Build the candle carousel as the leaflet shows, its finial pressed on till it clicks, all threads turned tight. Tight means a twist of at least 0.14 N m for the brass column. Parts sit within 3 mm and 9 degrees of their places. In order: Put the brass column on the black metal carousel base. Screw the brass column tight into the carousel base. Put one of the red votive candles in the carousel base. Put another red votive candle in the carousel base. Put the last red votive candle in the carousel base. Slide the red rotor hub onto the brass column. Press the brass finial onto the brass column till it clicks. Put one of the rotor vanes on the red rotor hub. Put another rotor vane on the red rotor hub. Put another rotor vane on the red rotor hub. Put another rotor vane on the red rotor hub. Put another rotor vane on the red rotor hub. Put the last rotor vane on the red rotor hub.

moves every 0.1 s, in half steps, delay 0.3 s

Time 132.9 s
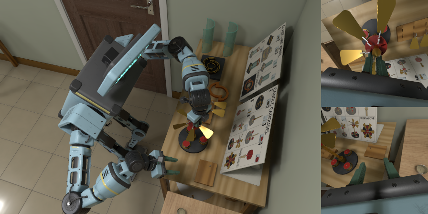C556 R499791362579560510513500401049e392784322 L525778409500600499574501567011e508728484

L511434505500496500500
L527444516502490500500
L550478544502484502500
L564520571502478502500
L567558588502474502500
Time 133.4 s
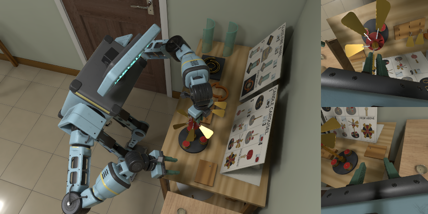C556 R499791362579560510513500401049e392784322 L527768409500600499573500569011e506725483

L556578590504472501503
L543588585504472501500
L535594583502472502500e529526580
L527600584502472502500
L517602582502472502500
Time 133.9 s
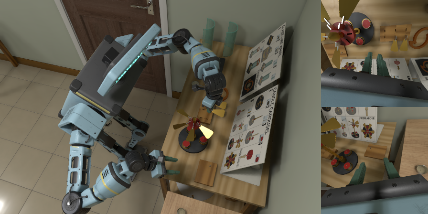C556 R499791362579560510513500401049e392784322 L542778429498600501556500583014e514728497

L508600574502476502500
L504594564502482502500
L501572543502490500500
L499548522
L498524508
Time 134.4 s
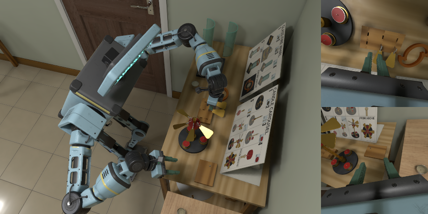C556 R499791362579560510513500401049e392784322 L548805450496600502534500594014e520737518

L499508504500500500500
hold
hold
hold
L500500498
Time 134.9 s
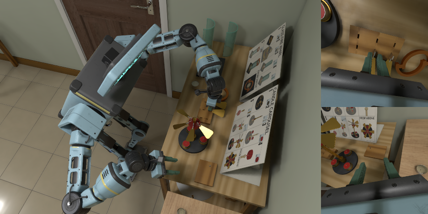C556 R499791362579560510513500401049e392784322 L547814455495600502531499595014e522742523

hold
L500500498
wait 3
L500514500
L500528502498500502500
L500530502
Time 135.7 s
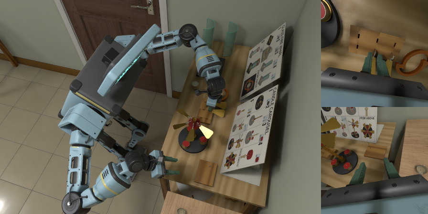C556 R499791362579560510513500401049e392784322 L547814455495600502531499595014e522742523

L500522500
hold
L500504500
L502500500500502500486
hold
